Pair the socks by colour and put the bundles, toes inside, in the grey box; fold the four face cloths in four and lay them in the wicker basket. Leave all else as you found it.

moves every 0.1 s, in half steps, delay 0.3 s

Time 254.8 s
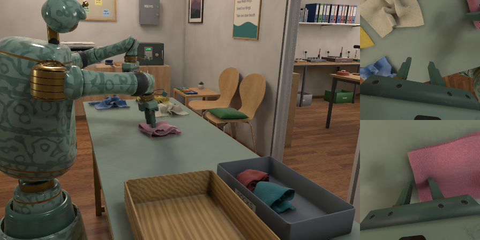C516 R468610624515598509554499416042e460546547 L437574675500600500471500404044e368540687

R501508496502500501487
R502506494
R499506496501500503490
R499506496499502502490
R501508496499502502492
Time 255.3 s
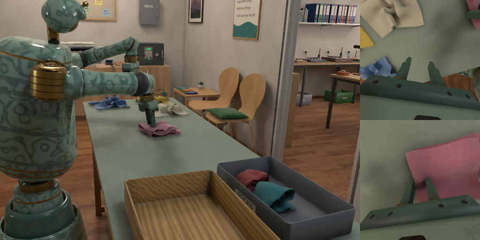C516 R469611623515598509554500416029e461546546 L437574675500600500471500404044e369540687

R502508494
R503508492500500500493
R503508492
R503510492500500500495
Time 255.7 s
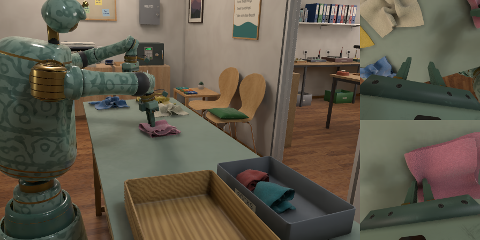C516 R469610623515598509553500415015e461546546 L437574675500600500471500404044e368540687

R504508493499500502495
R504510493
R504510493
hold
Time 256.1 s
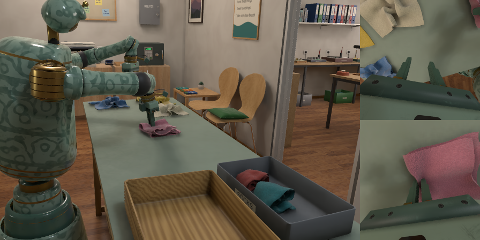C516 R470610622515598510553501415009e462546544 L437574675500600500471500404044e368540687

hold
hold
R504492489
R506474483
R507464479
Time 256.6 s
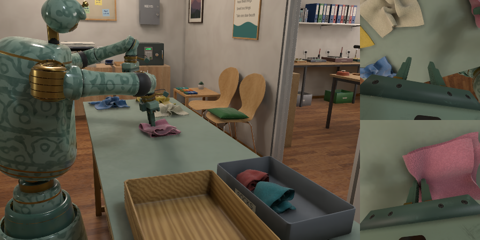C516 R470610622514598510553501415009e463546544 L437574675500600500471500404044e368540687

R503460480498502499500
R503460480
R505462480498502499500
R507462479496504499500
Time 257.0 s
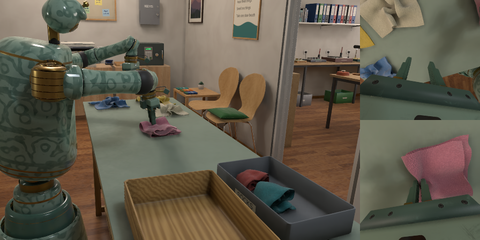C516 R471604618514598510553501415008e466542540 L437574675500600500471500404044e369540687

R506464477493506496500
R504464476491506495500
R505464474491506497500
R507464473492504497500
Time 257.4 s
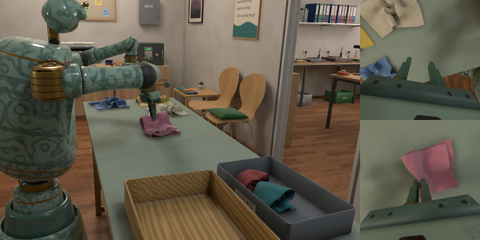C516 R472596614516598508551499414008e468535537 L437574675500600500471500404044e368540687

R508466471493504496500
R508466471491506495500
R508468471491506497500
R507470468492506497500
